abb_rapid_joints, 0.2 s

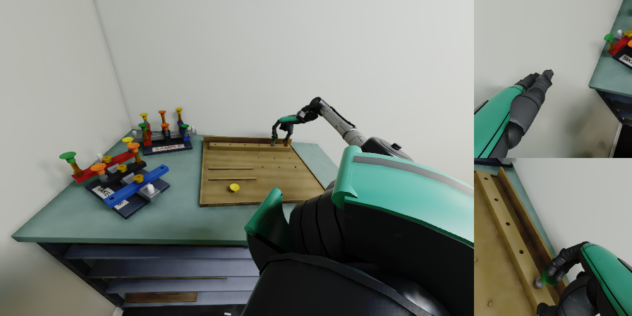R joints 127 108 -106 57 103 -64 -43, 302 -781 959, 8 -2 -100, 98 -20 8, 40, tips 15 18 124, 23 73 124, 6 73 124, -10 40 66, -22 39 59. L joints 121 51 -68 125 89 -104 71, 389 131 1190, 0 0 -100, -100 0 0, 29, tips 55 -104 74, 27 -143 97, 4 -154 102, -18 -145 97, -39 -121 88. Torso joints 237. Base. Head -55 31. Camera 107 -68 1305, 42 -70 -58, -81 -57 11
T_ROB_R: MoveAbsJ [126.9,108.0,-105.7,57.4,103.1,-63.9,-43.4], vmax, fine, tool0;
T_ROB_R: g_MoveTo 39.5;
T_ROB_R: Set_thumb [14.8,18.4,124.4];
T_ROB_R: Set_index [23.0,73.1,124.3];
T_ROB_R: Set_middle [6.2,72.7,123.6];
T_ROB_R: Set_ring [-10.1,40.2,65.7];
T_ROB_R: Set_little [-21.7,39.3,59.4];
T_ROB_L: MoveAbsJ [120.8,51.2,-68.2,124.7,88.7,-104.4,71.5], vmax, fine, tool0;
T_ROB_L: g_MoveTo 29.4;
T_ROB_L: Set_thumb [55.3,-104.0,74.0];
T_ROB_L: Set_index [26.9,-143.4,96.9];
T_ROB_L: Set_middle [4.3,-153.5,101.9];
T_ROB_L: Set_ring [-17.6,-145.0,97.2];
T_ROB_L: Set_little [-39.3,-120.9,87.9];
Set_torso [237.0];
Set_base [0.0,0.0,0.0];
Set_head [-55.0,31.5];

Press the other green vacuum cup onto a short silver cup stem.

T_ROB_R: MoveAbsJ [125.8,106.4,-105.6,55.9,102.3,-65.8,-42.5], vmax, fine, tool0;
T_ROB_R: g_MoveTo 44.8;
T_ROB_R: Set_thumb [14.7,18.5,124.4];
T_ROB_R: Set_index [25.0,78.1,126.3];
T_ROB_R: Set_middle [6.1,78.4,127.3];
T_ROB_R: Set_ring [-10.2,40.6,65.4];
T_ROB_R: Set_little [-21.5,39.3,59.4];
T_ROB_L: MoveAbsJ [121.0,50.3,-68.4,124.0,88.6,-104.6,71.6], vmax, fine, tool0;
T_ROB_L: g_MoveTo 29.5;
T_ROB_L: Set_thumb [55.4,-104.0,74.0];
T_ROB_L: Set_index [26.6,-142.7,97.5];
T_ROB_L: Set_middle [4.3,-152.7,102.7];
T_ROB_L: Set_ring [-17.6,-144.7,96.9];
T_ROB_L: Set_little [-40.3,-122.9,84.9];
Set_torso [236.1];
Set_base [0.0,-0.2,0.0];
